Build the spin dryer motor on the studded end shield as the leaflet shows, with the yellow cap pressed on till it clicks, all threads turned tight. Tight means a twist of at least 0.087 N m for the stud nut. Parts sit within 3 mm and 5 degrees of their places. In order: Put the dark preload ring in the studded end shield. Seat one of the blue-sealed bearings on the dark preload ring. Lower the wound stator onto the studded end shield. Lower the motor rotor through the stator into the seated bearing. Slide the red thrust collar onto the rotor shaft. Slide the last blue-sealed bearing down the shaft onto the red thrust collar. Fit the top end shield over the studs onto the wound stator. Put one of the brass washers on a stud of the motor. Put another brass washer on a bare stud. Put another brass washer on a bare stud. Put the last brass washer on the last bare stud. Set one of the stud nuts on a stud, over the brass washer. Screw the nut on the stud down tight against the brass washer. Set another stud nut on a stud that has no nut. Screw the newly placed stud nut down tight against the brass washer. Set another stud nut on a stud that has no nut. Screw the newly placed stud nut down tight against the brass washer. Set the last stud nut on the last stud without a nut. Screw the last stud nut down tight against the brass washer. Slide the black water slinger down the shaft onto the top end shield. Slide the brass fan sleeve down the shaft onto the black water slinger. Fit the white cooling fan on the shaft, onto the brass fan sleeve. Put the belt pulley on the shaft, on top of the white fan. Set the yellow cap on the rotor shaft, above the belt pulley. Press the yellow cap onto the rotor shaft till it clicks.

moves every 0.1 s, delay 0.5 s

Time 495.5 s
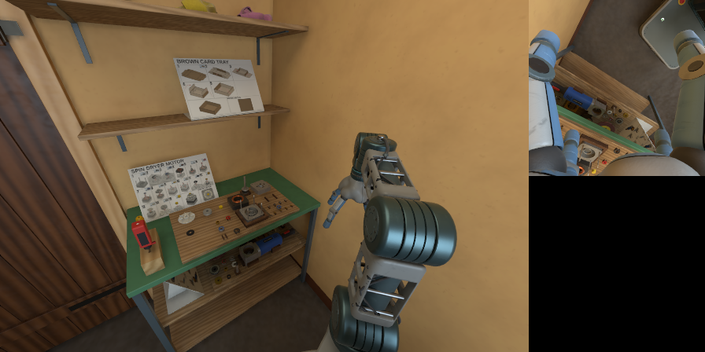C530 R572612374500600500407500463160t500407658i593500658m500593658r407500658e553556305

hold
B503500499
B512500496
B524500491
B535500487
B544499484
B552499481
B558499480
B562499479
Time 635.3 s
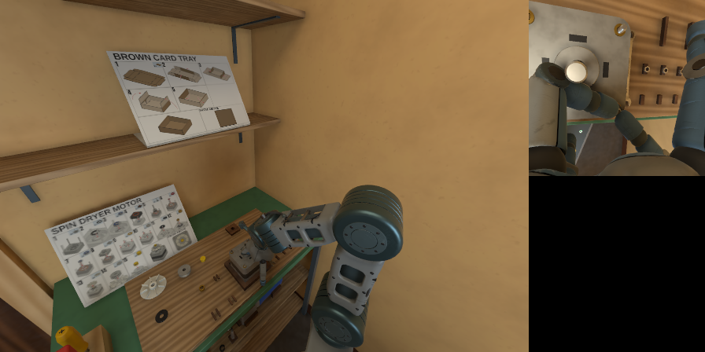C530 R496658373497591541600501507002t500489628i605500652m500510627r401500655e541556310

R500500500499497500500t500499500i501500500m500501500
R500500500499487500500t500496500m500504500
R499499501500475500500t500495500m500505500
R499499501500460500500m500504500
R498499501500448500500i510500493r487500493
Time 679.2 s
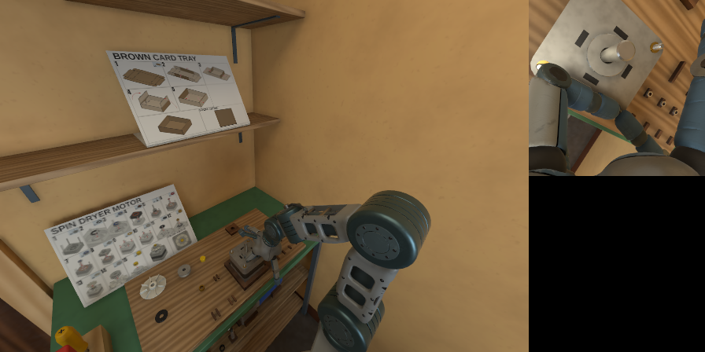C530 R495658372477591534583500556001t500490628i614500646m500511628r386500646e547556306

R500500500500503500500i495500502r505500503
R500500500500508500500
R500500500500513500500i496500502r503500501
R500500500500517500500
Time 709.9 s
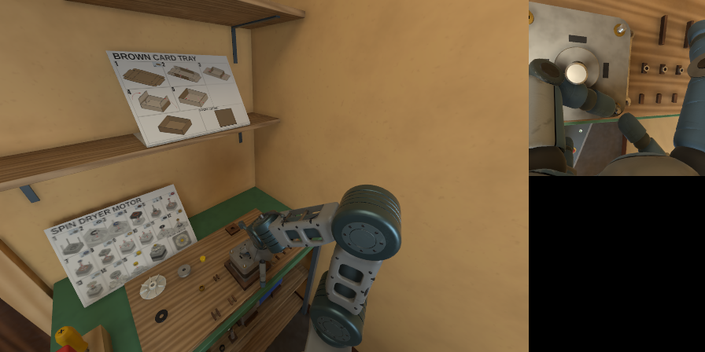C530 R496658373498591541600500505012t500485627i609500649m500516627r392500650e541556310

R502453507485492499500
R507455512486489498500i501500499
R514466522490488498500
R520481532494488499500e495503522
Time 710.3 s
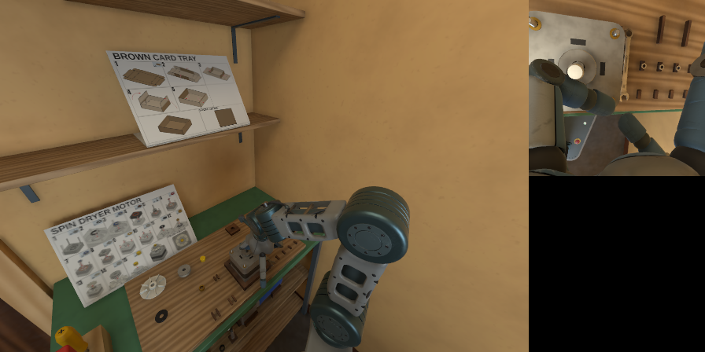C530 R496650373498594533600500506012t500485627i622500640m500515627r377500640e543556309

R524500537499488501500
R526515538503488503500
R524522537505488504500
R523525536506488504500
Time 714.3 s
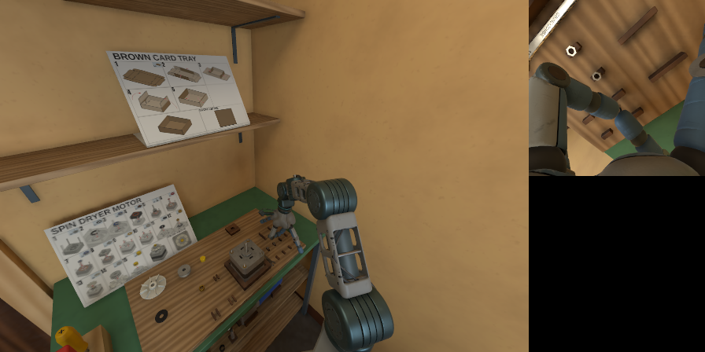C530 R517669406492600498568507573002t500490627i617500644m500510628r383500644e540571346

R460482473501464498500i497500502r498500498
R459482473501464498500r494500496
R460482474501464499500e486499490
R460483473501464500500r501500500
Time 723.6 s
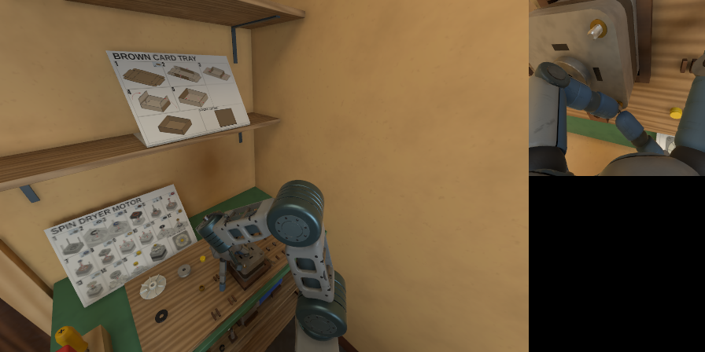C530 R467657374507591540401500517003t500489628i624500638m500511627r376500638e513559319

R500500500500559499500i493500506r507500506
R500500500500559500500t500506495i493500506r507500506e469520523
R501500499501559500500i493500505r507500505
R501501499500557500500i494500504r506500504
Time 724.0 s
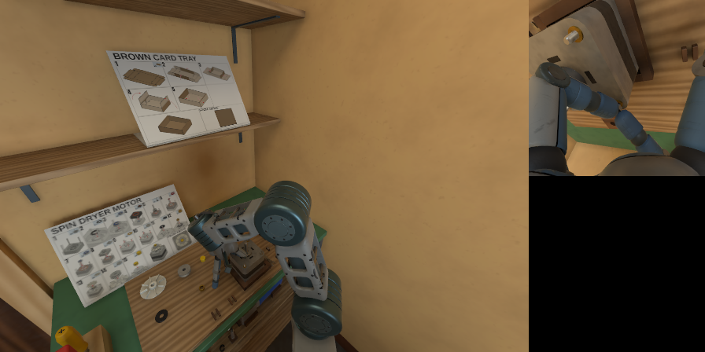C530 R467657374519592535413500549002t500489628i623500639m500511628r377500639e508560321

R500501500500555500500e505522526
R501500500500553500500i494500504r506500504
R501500500500550500500i493500504r507500504
R501500500500548500500
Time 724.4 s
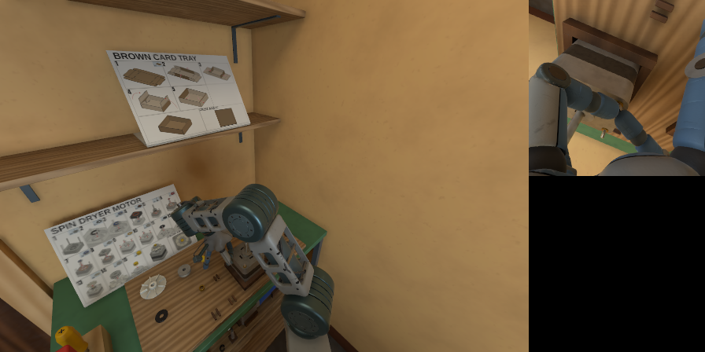C530 R468657373540592506484500599001t500490627i615500646m500510628r385500646e491567329

R501500499500550501500
R501500499500554502500i495500502m500490490r505500502
R500500499500540501500i495500503r505500502
R500500499500517501500i495500503r505500503
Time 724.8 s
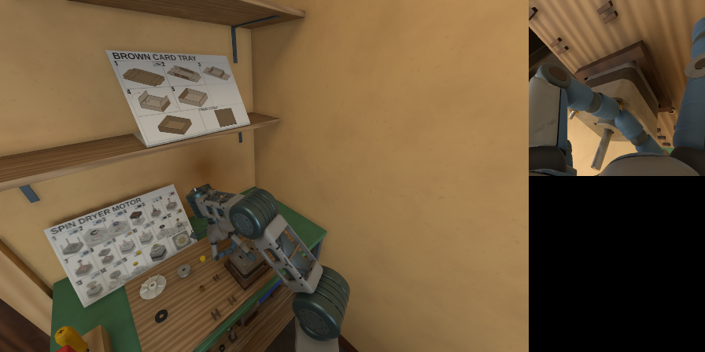C530 R468657372534591478554499584001t500490627i610500649m500511628r390500649e492577340

hold
R500500499500500500500
hold
Rt500505496i501500499m500491491
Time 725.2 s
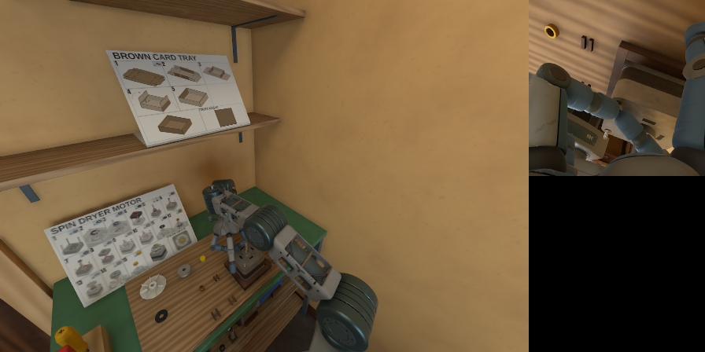C530 R467657371506591460599500514001t500490627i602500654m500511628r398500654e499594345

Rt500502498m500496496
R500500499500498500500t500499500i501500500m500501500
R500500499500490500500t500497500i500500501m500503500
R501500499500479500500t500495500i499500501m500505500
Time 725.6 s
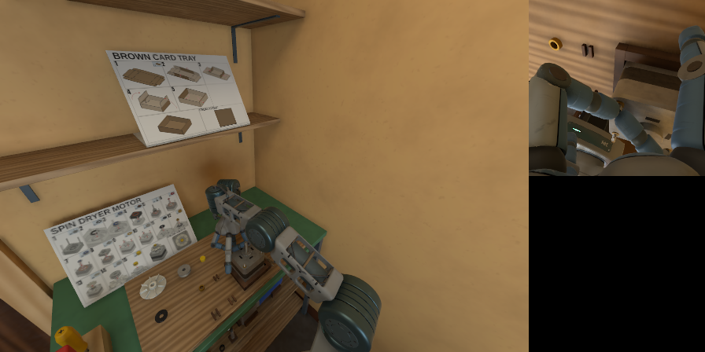C530 R467657371502591459600500506001t500490627i598500656m500511628r402500656e501596345

R501500500501464500500
R502499499501450500500t500497500i510500494r489500494
R502498499501446500500i513500492r482500489
R501498500500450500500i519500487r482500488e484453484
R501499500500453500500i514500490r486500489
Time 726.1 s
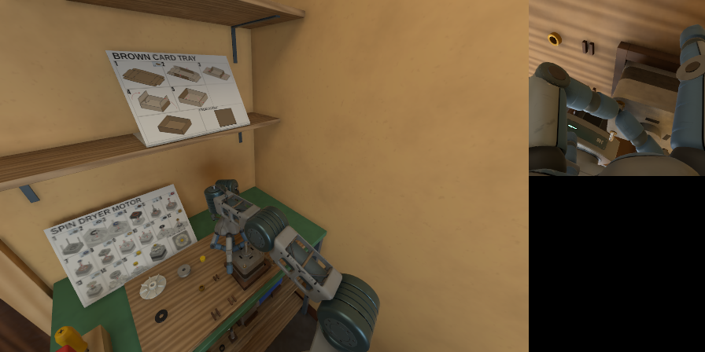C530 R467657371505591459599500512003t500489627i600500656m500511628r402500656e500596345

R500500501501449500500i513500490r491500493
R501499501501443500500i508500493r492500494
R502499502502441499500e507484473
R500500502502441499500i503500497r497500497
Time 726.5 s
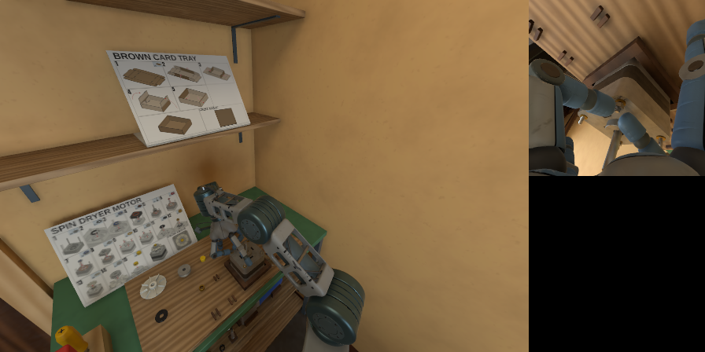C530 R468657371531591474564500577012t500485627i608500651m500516628r390500650e496584342

R499500501501441499500
R498500500501441500500
R498500500501442500500
R499500499500448500500
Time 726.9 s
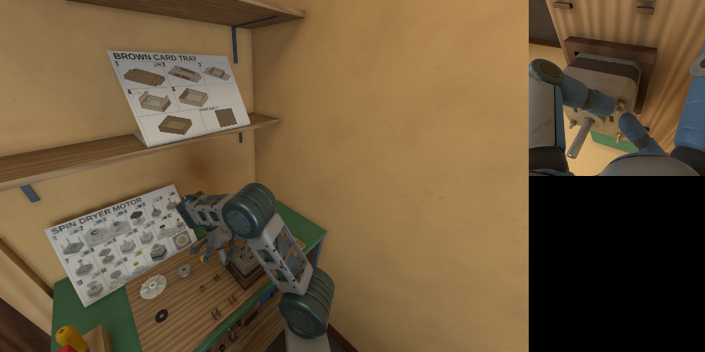C530 R469657373539592503489501599012t500484627i622500640m500516628r378500640e490569333

R499500499500469500500
R500499500500490501500
hold
R500500500
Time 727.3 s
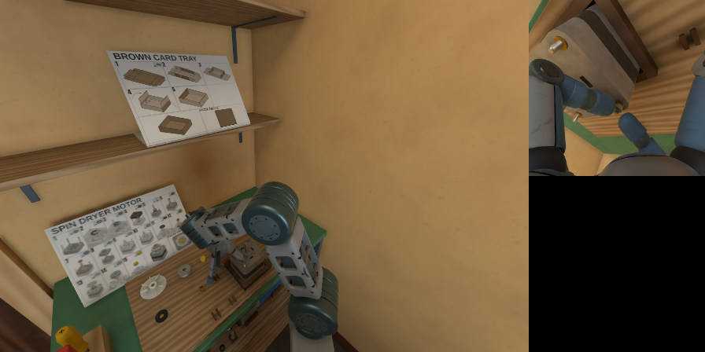C530 R468657374522591534415500553012t500484627i624500638m500516628r376500638e502562323

hold
R500500500500500500500t500501500m500498499
Rt500505500m500495499
R501500499
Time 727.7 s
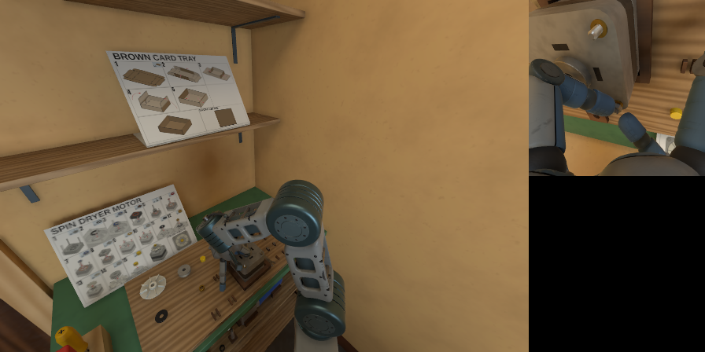C530 R467657374507591540401500517012t500484627i624500638m500516628r376500638e513559319

Rt500505500m500495500
Rt500505500m500495500
R501500500500508499500t500505500m500500501
R501501500500519499500t500501498m500498497
R500502501500534500500t500503495i497500503m500493493r503500503
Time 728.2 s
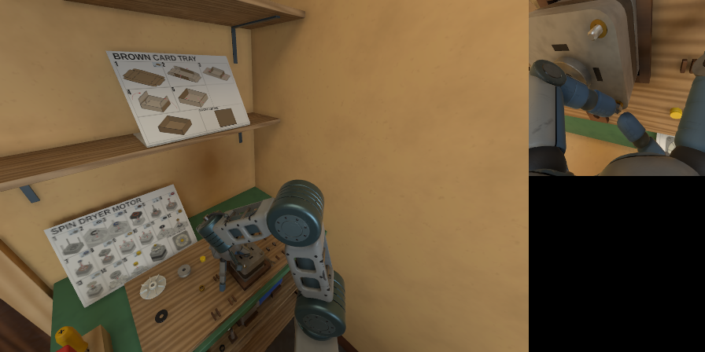C530 R467657374507591540402500517007t500487627i624500638m500513627r376500638e513559319

R500501501500549500500t500504493i493500506m500490489r507500506
R500500500500557500500i493500506m500490491r507500506e459518517
R500500500500559500500i493500506r507500506
R501500499500559500500t500505496i493500505r507500505
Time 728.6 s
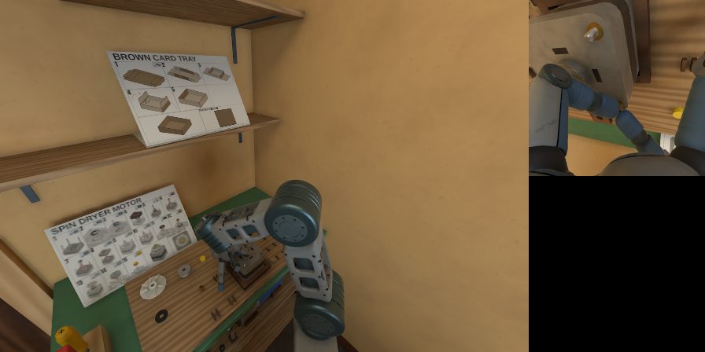C530 R467657374509591540402500522002t500490629i624500638m500512629r376500638e512559319

R501501499500559500500i493500505r507500505
R501500499500555500500i493500505r507500505
R501501499500549500500i493500505r507500505
R501501500500546500500i493500505r507500504e523528521
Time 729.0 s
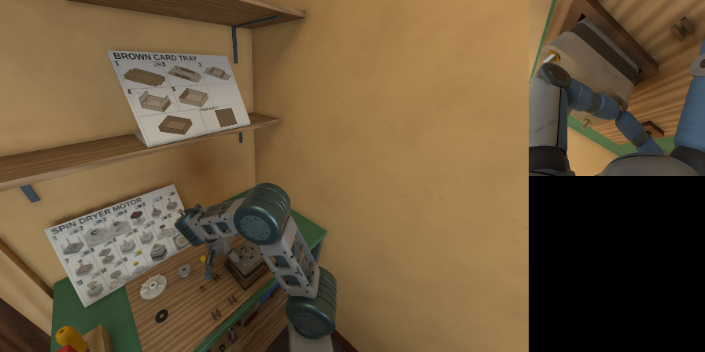C530 R468657373534591522446500584002t500490627i618500643m500511628r382500643e498564324

R501500500500543500500i496500503r504500502
R502500500500542501500i499500500r501500500
R502500499500544501500i503500498r503500502
R502501499500550501500m500490490r505500503
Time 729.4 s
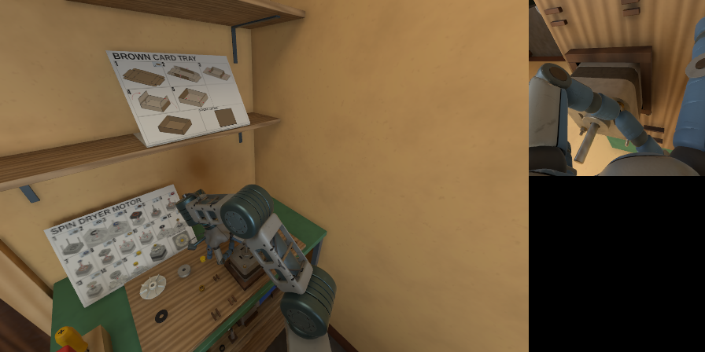C530 R468657372539591488529500596002t500491627i610500649m500511628r390500649e489571335

R501501499500549501500
R501501498500529501500r502500501
hold
hold
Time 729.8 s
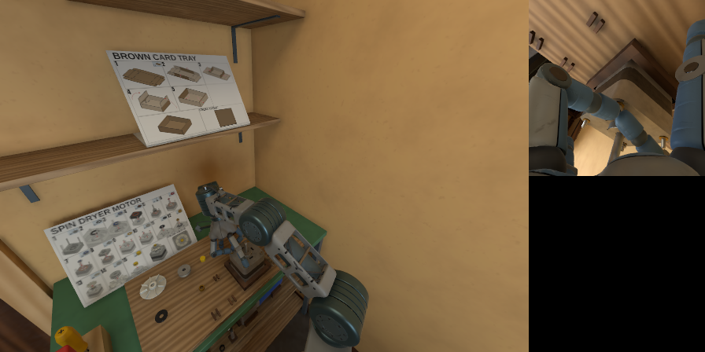C530 R467657371527591469576499565001t500491627i606500652m500511628r395500652e497586342

R500500500500500500500
hold
hold
hold
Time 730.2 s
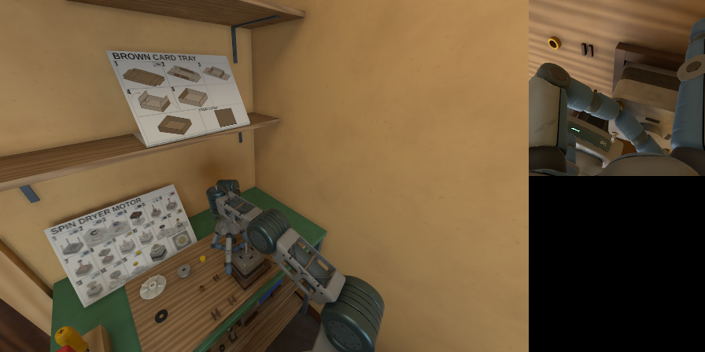C530 R467657371503591460600500506001t500490627i608500651m500511628r399500655e501598345

hold
R501500499500499500500t500502498m500495495
R501500498500496500500t500501500m500501500
R501500498500487500500t500498500m500502500
R501500498500475500500t500496500m500505500
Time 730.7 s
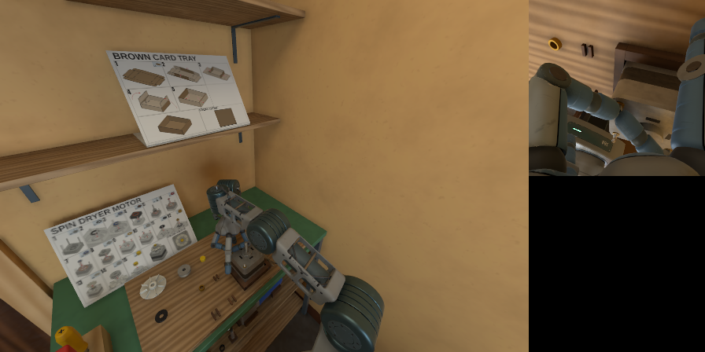C530 R467657371503591459600500506001t500490627i608500651m500511628r399500654e502598345

R502500499500460500500
R502499500500449500500t500496500i505500496r492500496
R501498500501451500500i510500492r487500492
R500498500501460501500i511500492r483500488e486452489
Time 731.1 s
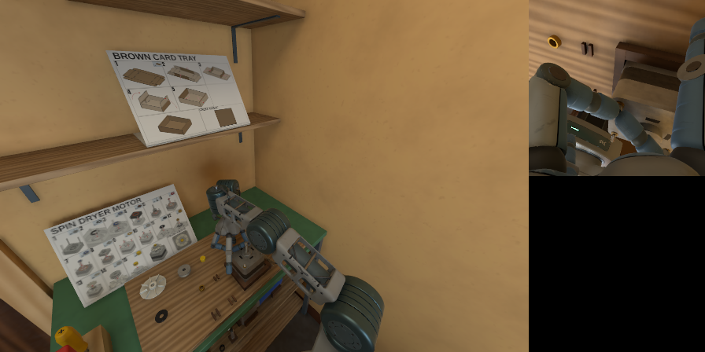C530 R467657371505591459599500511002t500490627i608500651m500511627r399500654e501597345

R501499500500464501500i510500492
R501500500500457500500i507500494r490500492
R501500500501448499500
R501499501502442499500i503500497r495500496
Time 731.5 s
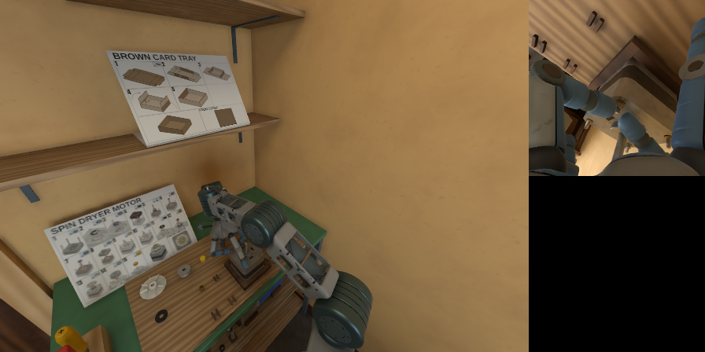C530 R468657371528591469574500567011t500485627i610500649m500515628r395500653e498588342

R501499502502441499500
R500500502501441499500e525487477
R499501501501441499500
R499500500501441500500r499500499
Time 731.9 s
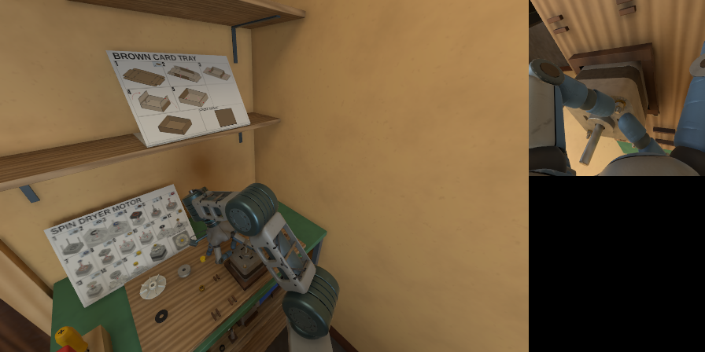C530 R469657371538592487530502595012t500485627i621500641m500516628r381500643e491571336

R498500499500442500500
R499500499500460500500
R500500499500484500500
R499500500500497500500
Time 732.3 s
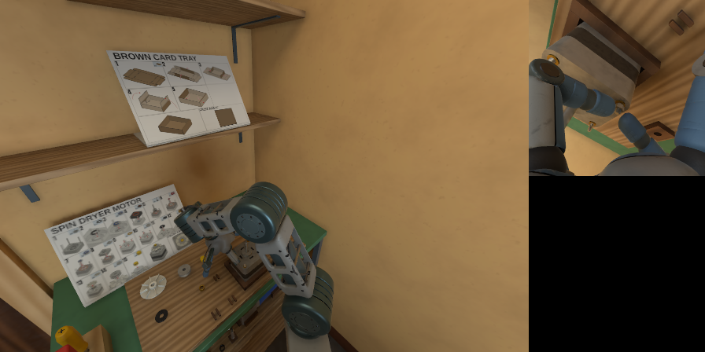C530 R469657374531592525436500577012t500484627i624500638m500516628r377500639e496563325

hold
Rt500502501m500497500
Rt500505501m500495500
Rt500505500m500495500
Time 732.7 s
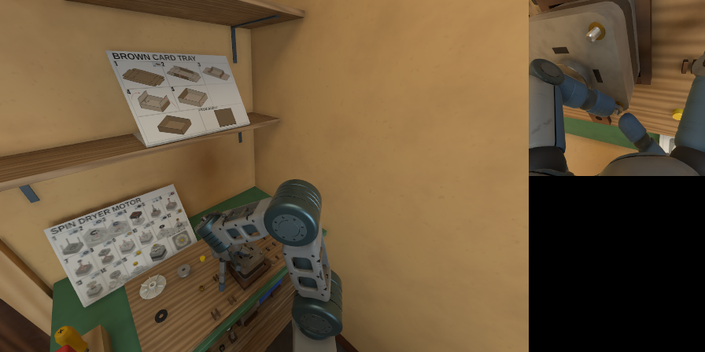C530 R467657374508591540402500518012t500484627i624500638m500516628r376500638e512559319

Rt500505500m500495500
Rt500505500m500495500
R501500500500509501500t500501499m500499499
R501501501500521500500t500502496i498500501m500495495r501500501
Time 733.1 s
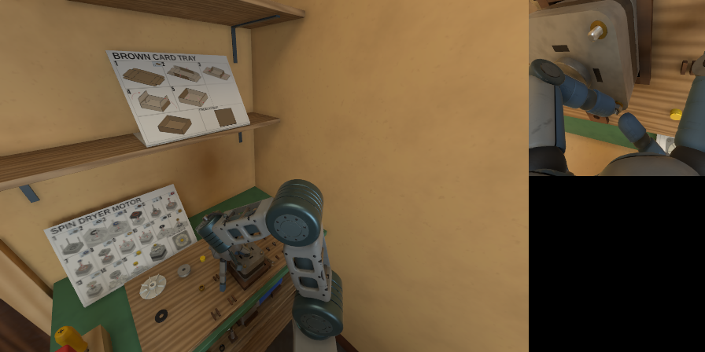C530 R467657374507591540401500517010t500485628i624500638m500515628r376500638e513558319

R500501501500536500500t500504494i495500504m500492491r505500504
R500501500500550500500t500505495i493500506m500490490r507500506
R501500500500557500500i493500505r507500506
R501500500500559500500i493500505r507500505e464519522
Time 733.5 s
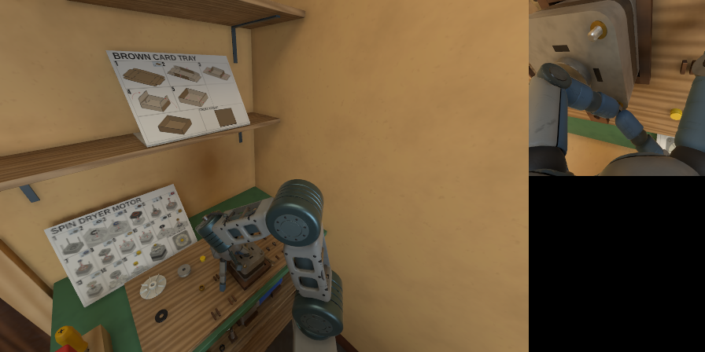C530 R467657374508591540402500519002t500490629i624500638m500511629r376500638e513558319

R501500500500559500500i493500505r507500505
R501501500500558500500i493500505r507500505
R500501499500554500500i493500505r507500505
R500500500500548500500i493500505r507500505
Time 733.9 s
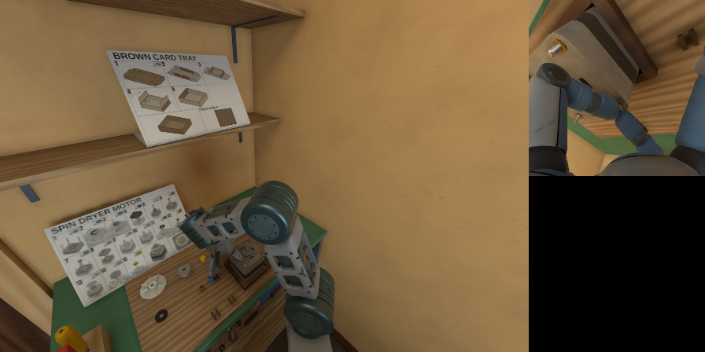C530 R468657373529591528430500572002t500490627i619500642m500511628r381500642e501561322

R500501500500543500500i493500504r507500504e524524521
R501500501500535500500i492500504
R502500500500528501500
R501500500500526501500i494500503r504500502e515543505
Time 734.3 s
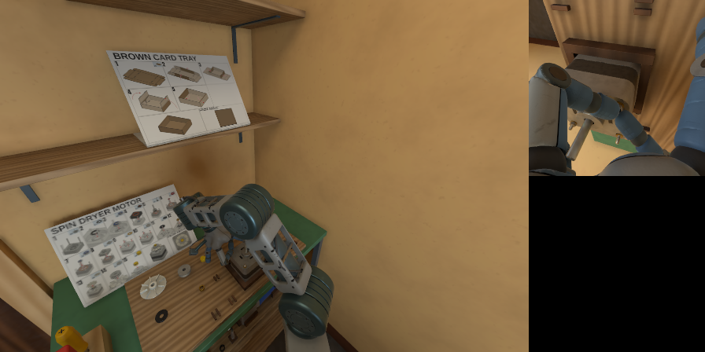C530 R468657372540591495512500599001t500490627i611500648m500511628r389500648e489569332

R501500499500526502500
R501500500500533501500r505500502
R501500499500546501500
R500500499500542501500
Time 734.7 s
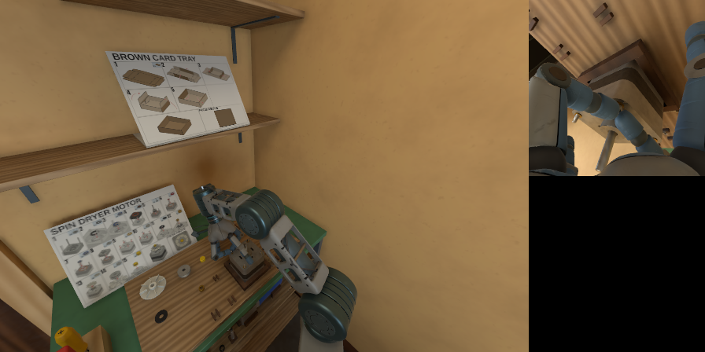C530 R467658371532591473566499575002t500490627i602500653m500511628r396500653e496579341

R501500499500521501500
R501500499500505500500
hold
hold
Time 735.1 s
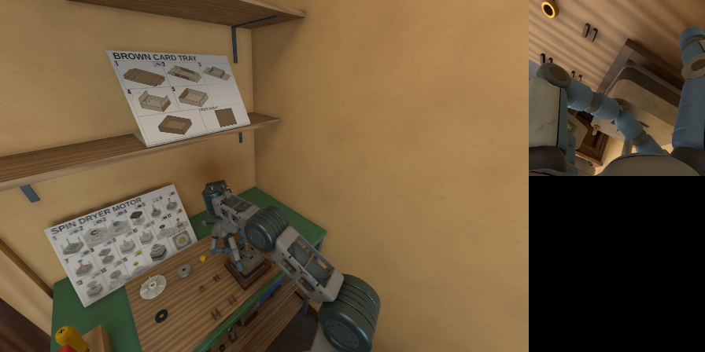C530 R467657371515591462593499536001t500490627i598500656m500511628r401500655e500593343

Rt500503498m500495496
R501500499500497500500t500500501m500501500
R501500499500487500500t500498500m500502500
R501500499501474500500t500495500m500505500
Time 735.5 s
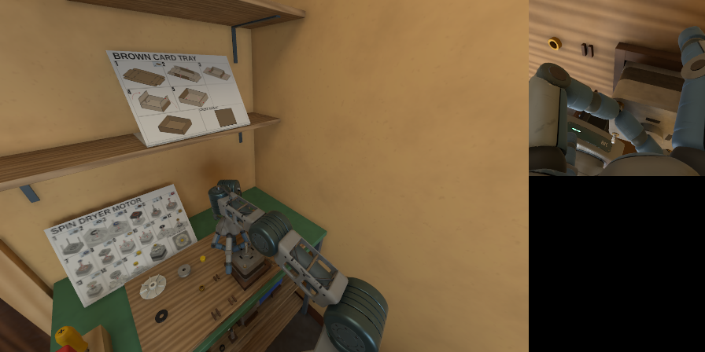C530 R467657371502591459600500506001t500490627i598500656m500511628r402500655e503599344

R502500499501458500500
R502499500500449500500i505500498r495500498
R501498500500456500500i514500492r485500491
R500498500501468501500i515500491r482500489
R500499500501475501500i514500491r483500489
